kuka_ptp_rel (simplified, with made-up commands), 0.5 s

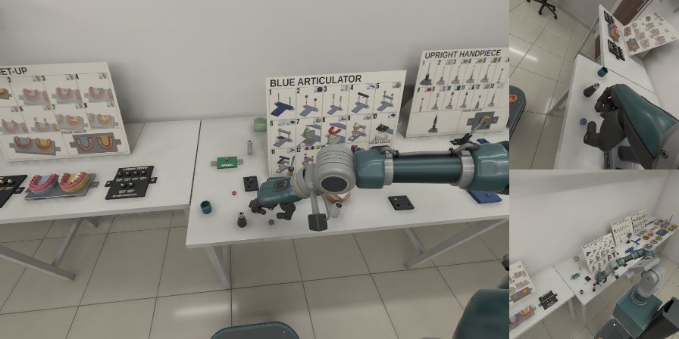R joints 105 62 -121 132 84 -36 -1, 382 -79 44, 0 0 -100, 35 94 0, 14, tips 17 27 107, 17 68 108, 6 44 74, -10 40 66, -21 39 59. Torso joints 562. Base. Head -6 49. Camera 130 -11 521, 65 -6 -75, -10 -100 0

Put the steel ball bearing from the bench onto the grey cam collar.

PTP_REL {A1 -2.95, A2 -0.62, A3 -0.82, A4 -0.89, A5 -3.90, A6 1.89, A7 1.17}
